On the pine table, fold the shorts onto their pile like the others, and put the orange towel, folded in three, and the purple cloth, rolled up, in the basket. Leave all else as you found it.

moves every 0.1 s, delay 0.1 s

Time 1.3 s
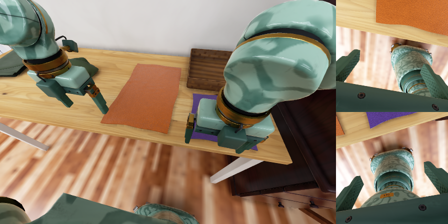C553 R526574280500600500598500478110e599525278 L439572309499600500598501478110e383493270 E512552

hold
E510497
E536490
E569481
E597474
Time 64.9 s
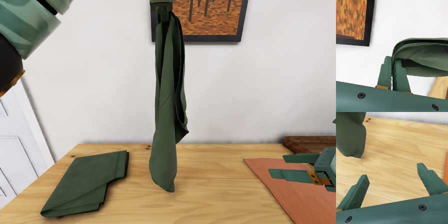C521 R575565315459562567585500552087e638550220 L496468357504537593498593463004e449498281 E500520

hold
hold
hold
hold
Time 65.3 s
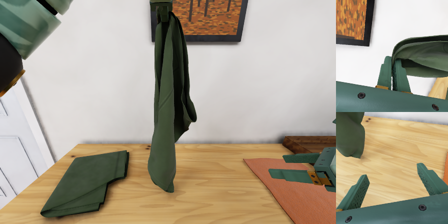C521 R575565315459562567585500552087e638550220 L496468357504537593498593463004e449498281 E500520

hold
hold
hold
hold
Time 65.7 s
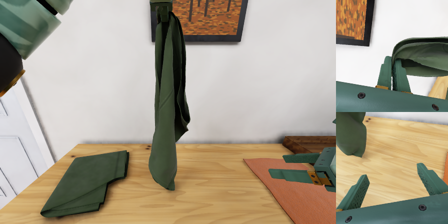C521 R575565315459562567585500552087e638550220 L496468357504537593498593463004e449498281 E500520

hold
hold
hold
hold
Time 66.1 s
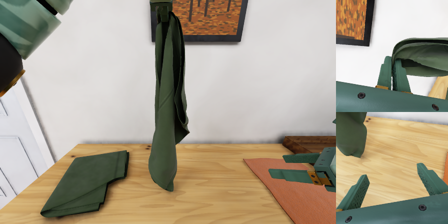C521 R575565315459562567585500552087e638550220 L496468357504537593498593463004e449498281 E500520

hold
hold
hold
hold
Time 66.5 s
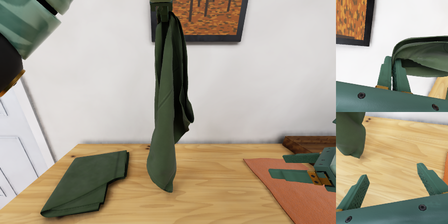C521 R575565315459562567585500552087e638550220 L496468357504537593498593463004e449498281 E500520

hold
hold
hold
hold
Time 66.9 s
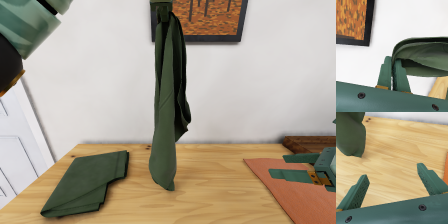C521 R575565315459562567585500552087e638550220 L496468357504537593498593463004e449498281 E500520

hold
hold
hold
hold
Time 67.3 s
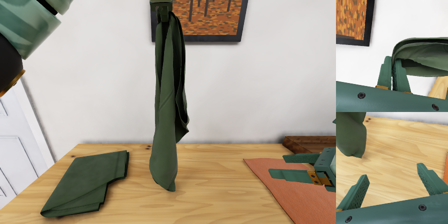C521 R575565315459562567585500552087e638550220 L496468357504537593498593463004e449498281 E500520

hold
hold
hold
hold
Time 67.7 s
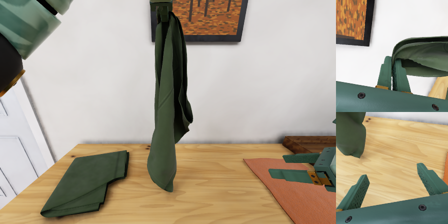C521 R575565315459562567585500552087e638550220 L496468357504537593498593463004e449498281 E500520

hold
hold
R482496509505495505500
R464491520510491509500
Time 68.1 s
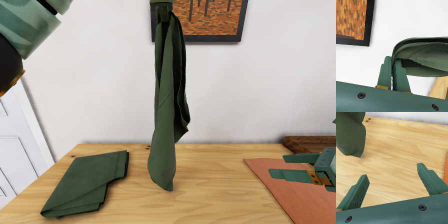C521 R575565315459562567585500552087e638550220 L496468357504537593498593463004e449498281 E500520

R456490525512490510500
R456489525512490510500
R456488523512490510500
R456488523512490511500
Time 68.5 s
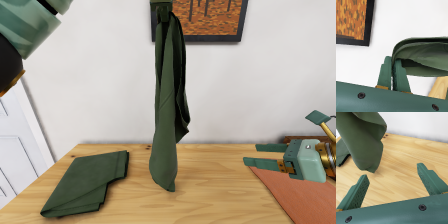C521 R559562325443545568577502563087e637549232 L496468357504537593498593463004e450498281 E500520

R456489523512490511500e490501539
R460489522512490510500e488500537
R475492513508494506500e491501524
hold
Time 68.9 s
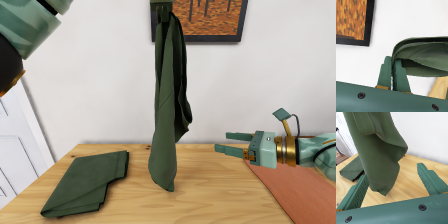C521 R541558335428525565567501574087e633549249 L496468358504537593498593463004e449498281 E500520

R499499499501500501500
hold
hold
hold
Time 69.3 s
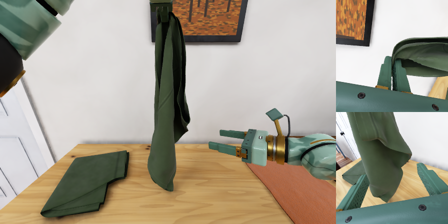C521 R539557337426521564566500575087e632550251 L496468358504537593498593463004e449498281 E500520

hold
hold
hold
hold
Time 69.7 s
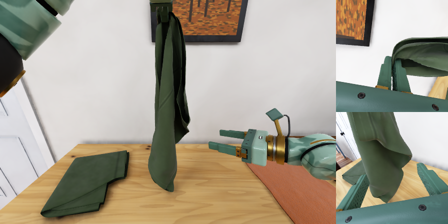C521 R539557337426521564566500575087e632550251 L496468358504537593498593463004e449498281 E500520

hold
hold
hold
hold
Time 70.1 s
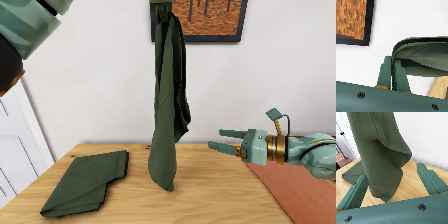C521 R539557337426521564566500575087e632550251 L496468358504537593498593463004e449498281 E500520

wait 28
R494494496499505499497
R490488494498511498500
R489483494498516498495
R489481494497517499491
